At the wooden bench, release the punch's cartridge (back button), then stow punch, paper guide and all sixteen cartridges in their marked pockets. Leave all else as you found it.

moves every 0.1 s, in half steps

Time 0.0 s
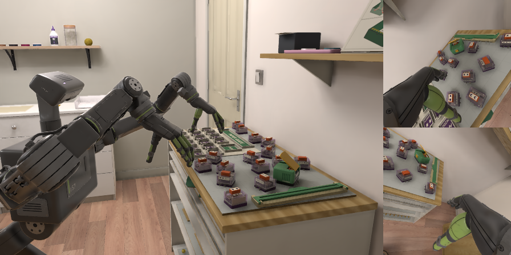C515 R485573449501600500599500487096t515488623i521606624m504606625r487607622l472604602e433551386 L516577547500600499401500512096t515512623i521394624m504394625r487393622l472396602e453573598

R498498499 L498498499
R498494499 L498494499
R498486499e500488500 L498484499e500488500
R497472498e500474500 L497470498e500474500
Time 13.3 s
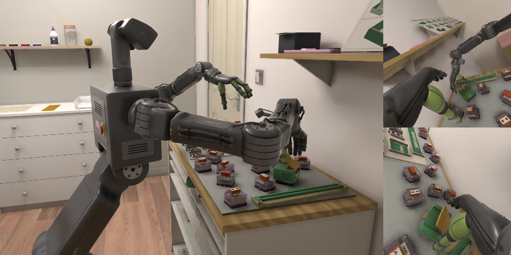C515 R589592508500600501554499584096t515488623i521606624m504606625r487607622l472604602e542553420 L546550544534587465439549562096t515512623i521394624m504394625r487393622l472396602e466554621

L535592476499502497500
L523596483498502499500
L513586489498502499500
L507570495
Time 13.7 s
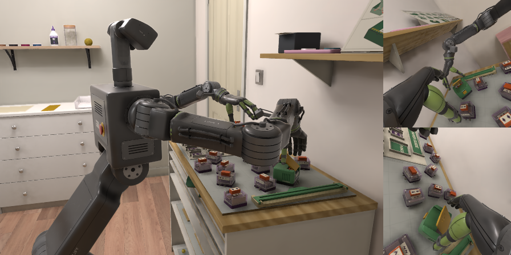C515 R589592508500600501554499584096t515488623i521606624m504606625r487607622l472604602e542553420 L553570540534587463440550563096t515512623i521394624m504394625r487393622l472396602e468566617

L501554498
L498542499e494518499
L497522501
hold
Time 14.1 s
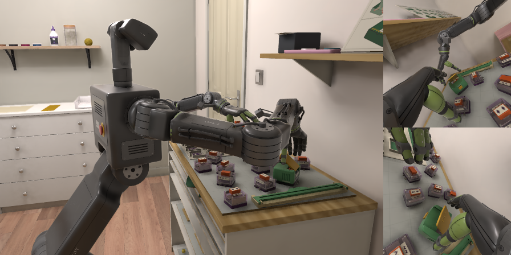C515 R589592508500600501554499584096t515488623i521606624m504606625r487607622l472604602e542553420 L554579539534587463440550563096t515512623i521394624m504394625r487393622l472396602e466571617

L497498501
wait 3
R496498502 L495496501
L493494500
R496498502
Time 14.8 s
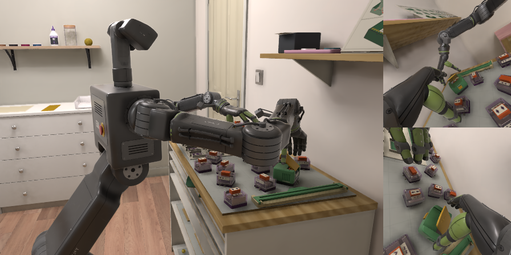C515 R589592508500600501554499584096t515488623i521606624m504606625r487607622l472604602e542553420 L553579540534587463440550563096t515512623i521394624m504394625r487393622l472396602e466571617

hold
hold
hold
R497512501
R497526501
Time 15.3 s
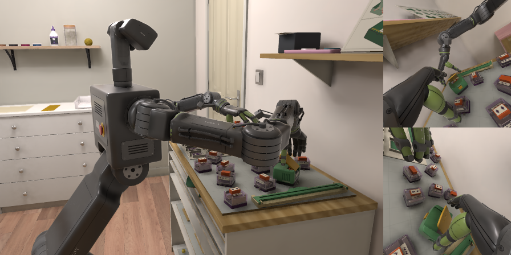C515 R589594508500600501554500584096t515488623i521606624m504606625r487607622l472604602e542554421 L553579540534587463440550563096t515512623i521394624m504394625r487393622l472396602e466570617

R496538500e498508499
R497540501e498508499
R497534501
R497524501
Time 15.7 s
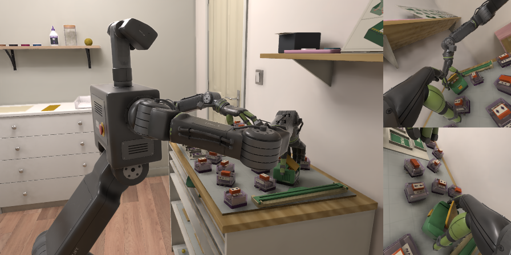C515 R589602508500600501554500584096t515488623i521606624m504606625r487607622l472604602e542556420 L553579540534587463440550563096t515512623i521394624m504394625r487393622l472396602e466570617

R497510501
hold
hold
R497496501
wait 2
Lt505497501i500497499m500499500
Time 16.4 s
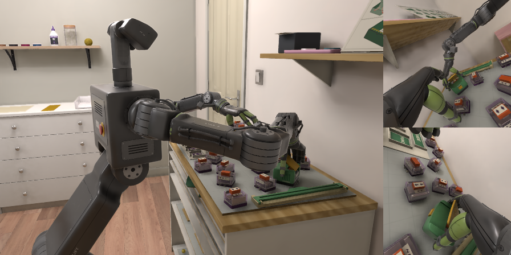C515 R589603508500600501554499584096t515488623i521606624m504606625r487607622l472604602e542556420 L553579540534587463440550563096t515512623i521394624m504394625r487393622l472396602e466570617

Lt534476501i501487494m500492499r500497499
Lt556446489i503478488m500478495r499488496l498496497
Lt551421468i505469477m500466486r497476488l494493495
Lt513414454i504476480m500469484r496473484l491487489
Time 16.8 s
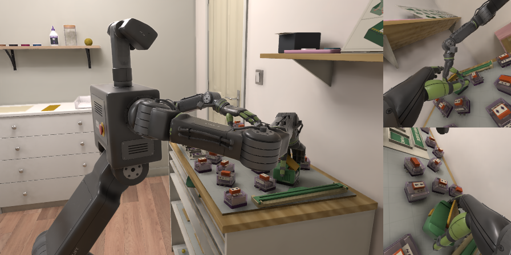C515 R589603508500600501554499584096t515488623i521606624m504606625r487607622l472604602e542556420 L553579540534587463440550563065t579445604i525367608m504364616r485374613l468393600e466570617

Lt484437463r497482487l491485486
Lt477467481m501490491r498490492l494489489
Lt489491496i499500500m500496496r499496496l497495494
Lt497505505i494521516m500520513r500507505l498498498
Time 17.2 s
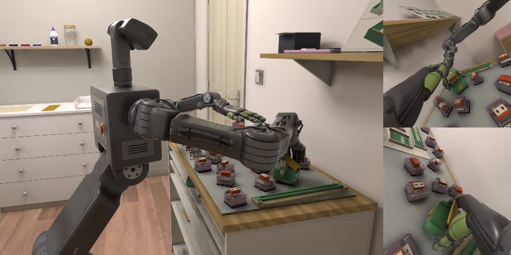C515 R589603508500600501554499584096t515488623i521606624m504606625r487607622l472604602e542556420 L553579540534587463440550563027t559399577i525363605m504351606r483360603l462382591e466570617

Lt494520512i491553526m499572517r502544518l501519511
Lt484534511i493576518m501599482r505586500l510559508
Lt472542501i497561506m503575452r506583462l515575479
Lt473536493m502531456r505548447l511552458
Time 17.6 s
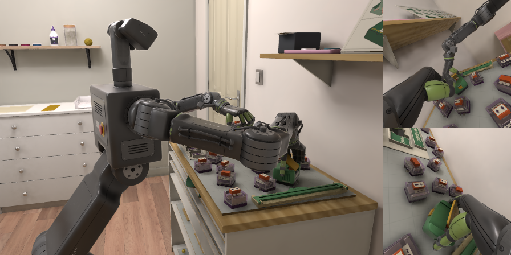C515 R589603508500600501554499584096t515488623i521606624m504606625r487607622l472604602e542556420 L553579540534587463440550563000t536438587i516441627m506455585r489455588l472455586e466570617

Lt481524493i501511498m501505481l508518466
Lt491511497i500503499m500501495l503502484
Lt496504498m500500498r500501497
Rt500505501i500496501m500495500r500495500l500497502 Lt498502499i500504499l500499497
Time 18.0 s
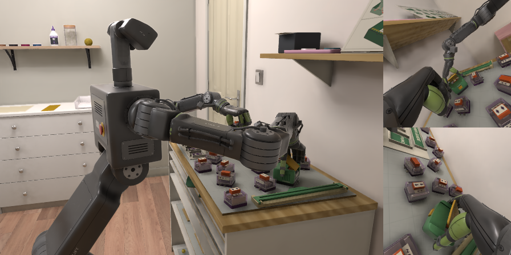C515 R589603508500600501554499584096t515488623i521606624m504606625r487606622l472604602e542556420 L553579540534587463440550563000t522455581i517450625m506456575r490460567l478462561e466570617

hold
Rt500505501i500493501m500495500r500495500l500497502 Li500501500
Rt500502501i500499501m500495500r500495500l500496502 Li500501500
Rm500495500r500495500
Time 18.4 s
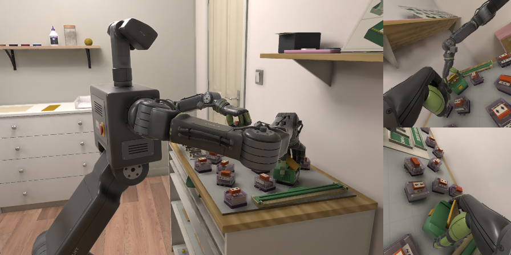C515 R589603508500600501554499584096t515490624i521602625m504600625r488600622l472599605e542556420 L553579540534587463440550563000t521456581i517452625m506456574r490460566l477461560e466570617

Rt500509502i500495501m500499500r500499500l500496502
Rt500526503i500486502m500496500r500498500
Rt501540501i499480502m500492500r500496501
R497488501t501543499i499479502m500489500r500494501
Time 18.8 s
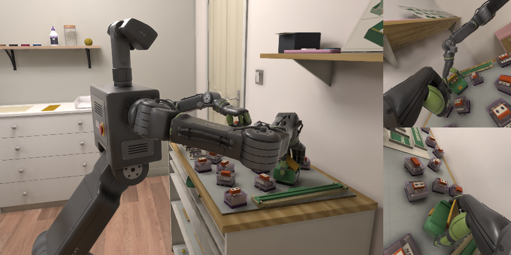C515 R589603508500600500554500584090t516495625i521600625m504601625r487601621l472596607e542556420 L553579540534587463440550563000t521456581i517453624m506456574r490460566l477461560e466570617

R496472500502500501500t501541500i499478503m500488501r500493501
R489452496504502505500t500539500i499477503
R477436484509506512500
R470436476514510520500r501493501
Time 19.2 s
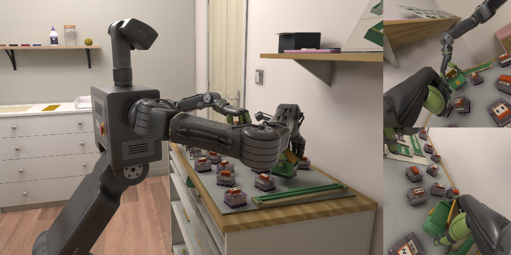C515 R587596507495600504555499583090t516495625i521600625m503600625r487600621l472596607e541554418 L553579540534587463440550563000t521456581i517453624m506456574r490460566l477461560e466570617

R472450472517512523500
R479472472517512526500 L506500494
R491486476519512527500 L520502481
R505494480521512528500 L538506462
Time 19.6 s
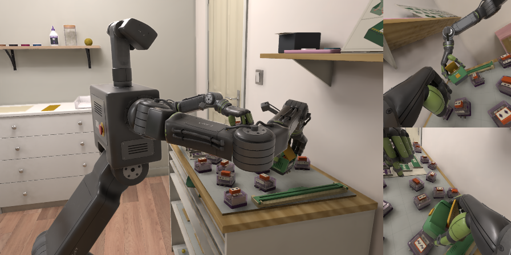C515 R582589501476595520563499577090t516495625i521600625m503600625r487600621l472596607e536553411 L556579537534587463440550563000t521456581i517453624m506456574r490460566l477461560e468571615

R516500479522512526500 L561510442
R529506482523514525500 L574514427
R540512486523514525500t499540499i500477502m501488500 L577514422
R542520492520510521500 L572516426
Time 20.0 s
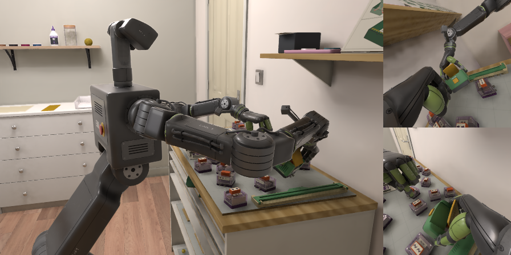C515 R589591498462584539570499571090t515495625i521600625m504600625r487600621l472596607e535556410 L572583521533587463440550563000t521456581i517453624m506456574r490460566l477461560e482571601

R537528496516508516500 L565524436
R526530499510506510500e511514518 L547526453e537498436
R513524501504504505500 L527522469
R502514501502502501500 L513512485
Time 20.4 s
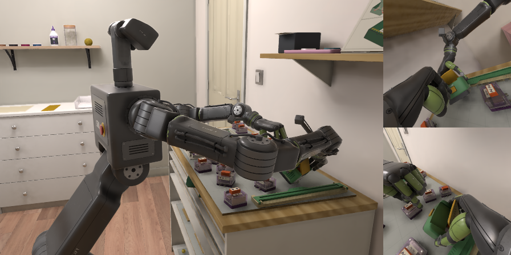C515 R594597498458578545573500569090t514495624i521599625m504600625r487600621l472596607e537559414 L582588512533587463440550563000t521456581i517453624m506456574r490460566l477461560e490571587

hold
R497498501
Rt502540500i499478502
hold
hold
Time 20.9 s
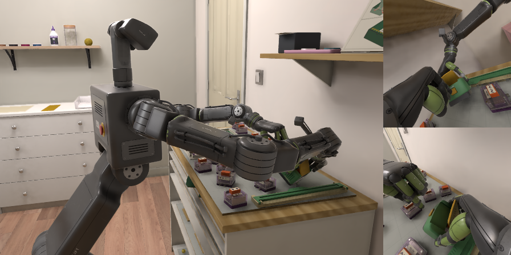C515 R594598498458578546573499568090t514495624i521599625m504600625r487600621l472596607e537560414 L582589511534587463440550563000t521456581i517453624m506456574r490460566l477461560e490571586

L500506496501498498500e503496495
L506518490501496498500e511488488
L510518487e512488484
L509514489500498500500e510492483
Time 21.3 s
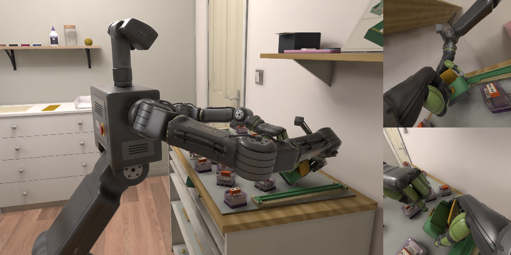C515 R594598498458578546573500568090t514495624i521599625m504600625r487600621l472596607e537559414 L584592510535587464440550562000t521456581i517453624m506456574r490460566l477461560e492569585

L508510491e507494483
L504506493e508492486
Rt503540500 L502502497
L498500499
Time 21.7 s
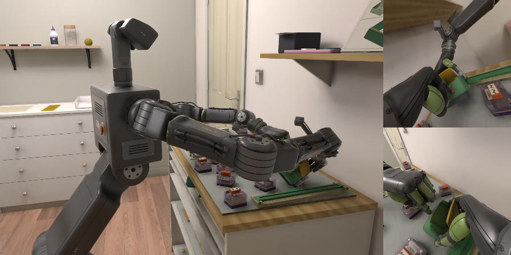C515 R594598498458578546573500568090t514495624i521599625m504600625r487600621l472596607e537559414 L586594508535587465439550562000t521456581i518454624m506456574r490460566l477461560e493568583

Li500497501
hold
Li499496501
L498500499
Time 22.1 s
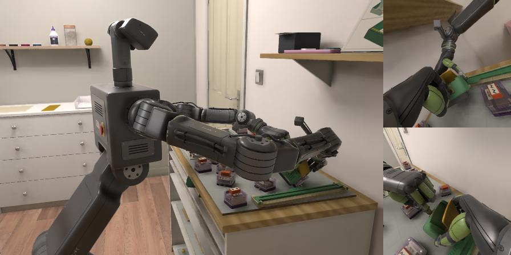C515 R594598498458578546573500568090t514495624i521599625m504600625r487600621l472596607e537559414 L586594508535587465439550562000t521456581i518454624m506456574r490460566l477461560e493568583

L499502497e504494493
hold
L498500499
hold
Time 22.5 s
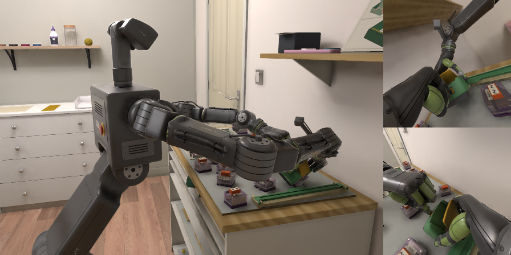C515 R595598498458578545573500568090t514495624i521599625m503600625r487600621l472596607e537559414 L586594508535587464439550562000t521456581i518455623m506456574r490460566l477461560e493567583

hold
R492492507t504539500r500492501 L485490510e495488518
R487490511 L472478525i499494502e489478540
R486488513498500499500 L452462548500498500500i499494502
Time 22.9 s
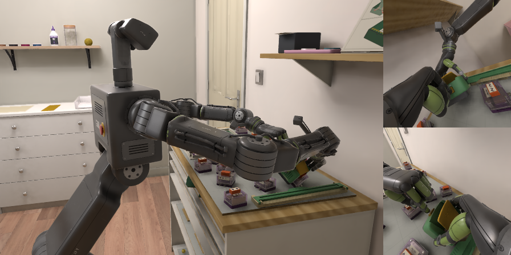C515 R593597499458578546573500568090t516495624i521599625m504600625r487600621l472596607e537559414 L583592511535587465439550562000t521456581i517452625m506456574r490460566l477461560e492564587

R485488514498500496500 L437456565502496501500
R482490515494500494500 L429464579502492504500i500501500
R482492515492500493500 L426478585505486507500
R484494516493500492500t500540500r501493501 L425490586507482508500
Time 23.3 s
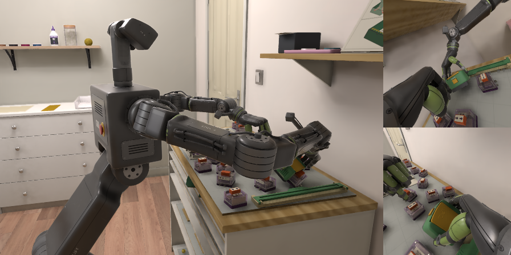C515 R591596502460582542573500568090t517495625i521599625m504600625r487599621l472596607e537558413 L571586526535588469434547559000t521456581i517451625m506456574r490460566l477461560e482558606

R485496514492500491500 L427492587508480509500e433478572
R483500513490500490500 L427496587507478511500
R483500513488500489500t499539500 L429496588507478511500
R485504514486500488500 L429496588506478510500
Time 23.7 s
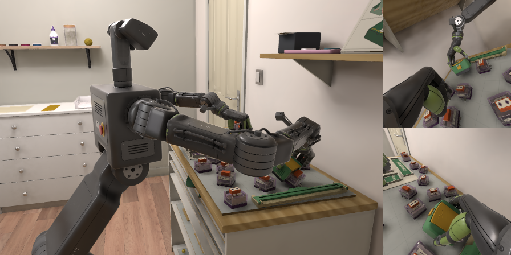C515 R588597505467587536573499568090t517495625i521599625m504600625r487599621l472596607e537557413 L556585545533592479423539550000t521456581i517452625m506456574r490460566l477461560e467555621

R485506514485500487500 L429496588506480510500
R484506516485500487500 L428496590506480513500e421480542
R482506515486498488500t498539500 L429496588506478513500e419478537
R483504513488498489500 L429496588505478512500e415476532
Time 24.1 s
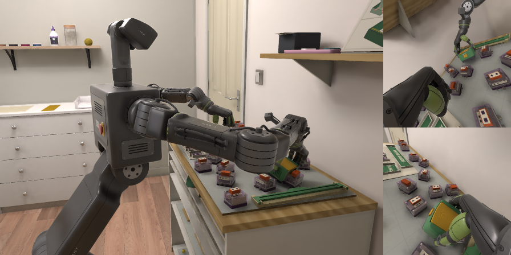C515 R585599507475593526573500569090t516495624i521599625m504600625r487600621l472596607e538556414 L541585564529595488413531538000t521456581i517452625m506456574r490460566l477461560e449552630

R486504513490500490500 L431496588505480512500
R485502514493500492500 L430496589505478512500
R485494514 L430494589503478511500
R486496513499500497500 L429496588502480513500
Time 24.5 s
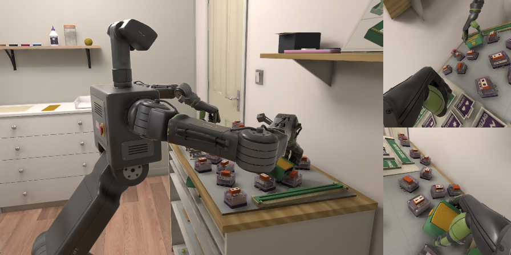C515 R582600510481596521573499569090t515495624i521599625m504600625r487600621l472596607e539556416 L524584586522598495405522522000t521456581i517452625m506456574r490460566l477461560e429549635

R488494509498500499500 L431498588504480514500
R493480505e504488505 L431498588504478514500
R496460507 L430496589502478513500
R489444524498496499500 L431496588500480512500
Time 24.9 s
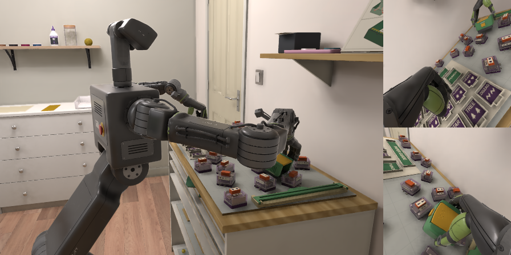C515 R581595512481596521573500569090t515495624i521599625m504600625r487600621l472596607e540554416 L509584605513599499401513507000t521456581i517452625m506456574r490460566l477461560e410547635

R480434546499492497500 L430496589500480512500
R471442571499486495500 L432498590500478512500
R464458590497480494500 L434498587500478512500
R460474602497476494500e536490585 L442498577500482512500
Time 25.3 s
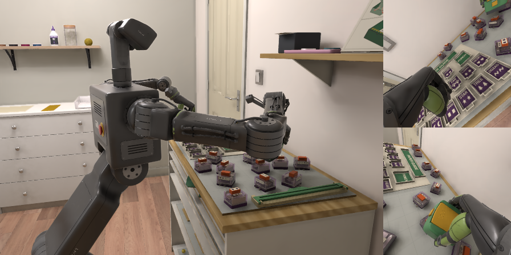C515 R575585529482597516564499577090t515495624i521599625m504600625r487600621l472596607e546552427 L495584624505600500400505491000t521456581i517452625m506456574r490460566l477461560e395546631

R460484602497476494500e531490587 L451498562501486510500
R458492601498474492500e526492591 L464498542500490507500
R459494599496472491500 L480498523500494504500
R459494599497468489500 L491496508
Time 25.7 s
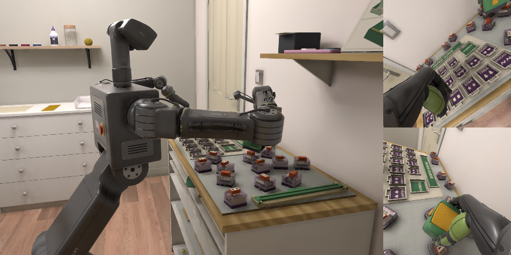C515 R567584551485598509547498588090t515495624i521599625m504600625r487600621l472596607e552550447 L488584632500600500401500485000t521456581i517452625m506456574r490460566l477461560e389546629

R459494599500466488500
R459498596500466488500 L499496497
R461498593500466488500e494496598
R463498589502466488500e490492591
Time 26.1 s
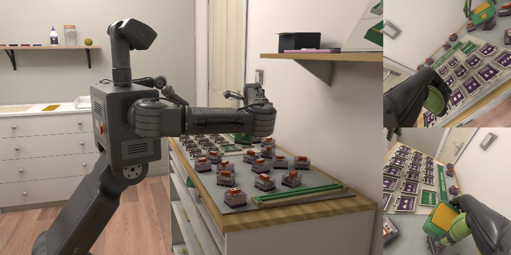C515 R559584572492600505522497597090t515495624i521599625m504600625r487600621l472596607e552550468 L488584633500600500401500485000t521456581i517452625m506456574r490460566l477461560e389546629

R463500585502464488500
R464504579502464488500
R467508578504464489500
R468516572504466489500t501539500
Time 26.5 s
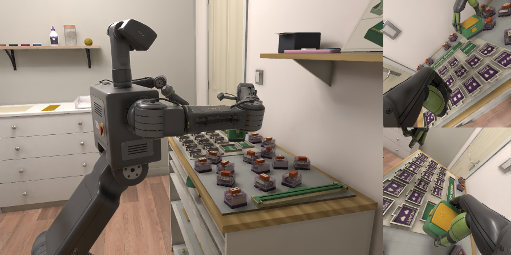C515 R552586590499600506495494600090t515495624i521599625m504600625r487600621l472596607e548550487 L488584633500600500401500485000t521456581i517452625m506456574r490460566l477461560e389546629

R470522568504468489500
R476530553505474491500
R481536537504480493500
R489534519502488497500
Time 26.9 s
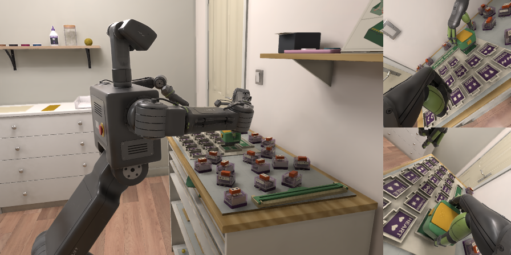C515 R548594601504600508477493597090t515495624i521599625m504600625r487600621l472596607e542555500 L488584633500600500401500485000t521456581i517452625m506456574r490460566l477461560e389546629

R494524506503494499500
R498512499
hold
hold
hold
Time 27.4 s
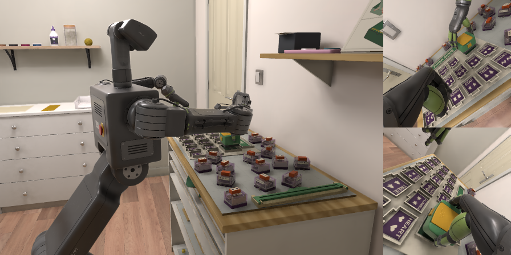C515 R548597602504600509476492597090t515495624i521599625m504600625r487600621l472596607e540557501 L488584633500600500401500485000t521456581i517452625m506456574r490460566l477461560e389546629

hold
hold
R501494494 L500498496
R502494492 L501498494
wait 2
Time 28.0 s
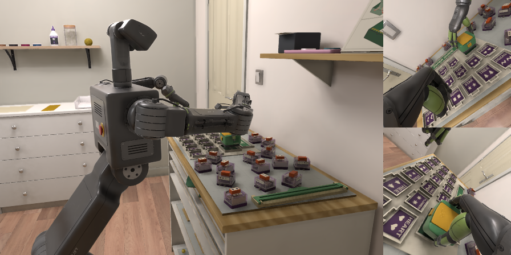C515 R548596601504600509476492597090t515495624i521599625m504600625r487600621l472596607e541557500 L488584632500600500401500485000t521456581i517452625m506456574r490460566l477461560e390547629

hold
R499504497
R502510497499498497500
R502512497
R502508497500498500500
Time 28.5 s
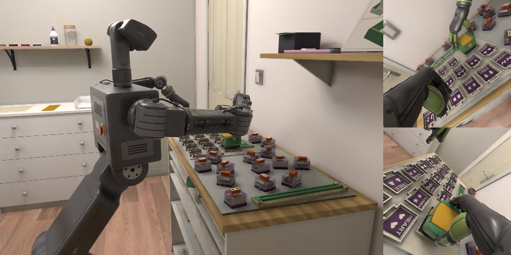C515 R548598601505600509475493597090t515495624i521599625m504600625r487600621l472596607e541558501 L488584632500600500401500485000t521456581i517452625m506456574r490460566l477461560e390547629

R498506492
R497504489e503498495
R499504495497500501500
R502504501494500503500
